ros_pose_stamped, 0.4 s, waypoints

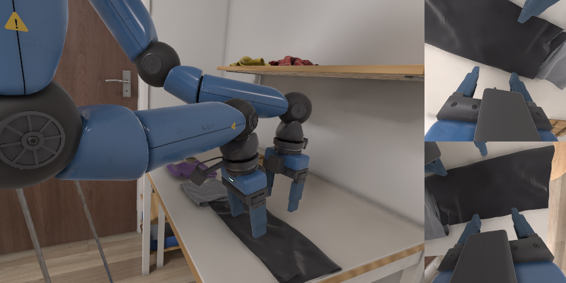R 421 -79 51, 26 1 -97, 3 -100 0, 70. L 541 -37 60, 0 0 -100, -22 98 0, 70. Base. Camera 134 -460 336, 43 87 -25, 90 -42 8
right_pose: {position: {x: 0.4206, y: -0.0793, z: 0.0506}, orientation: {x: -0.992, y: -0.015, z: -0.129, w: 0.003}}
right_gripper: {position: 0.0702}
left_pose: {position: {x: 0.5405, y: -0.0365, z: 0.0596}, orientation: {x: -0.111, y: 0.994, z: -0.001, w: 0.000}}
left_gripper: {position: 0.0696}
base: {forward: 0.0000, left: 0.0000, turn_left: 0.000}

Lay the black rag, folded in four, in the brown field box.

right_pose: {position: {x: 0.4311, y: -0.0702, z: 0.0209}, orientation: {x: -0.993, y: -0.016, z: -0.114, w: 0.002}}
left_pose: {position: {x: 0.5357, y: -0.0675, z: 0.0211}, orientation: {x: -0.017, y: 1.000, z: 0.001, w: 0.000}}
base: {forward: 0.0000, left: 0.0001, turn_left: 0.000}
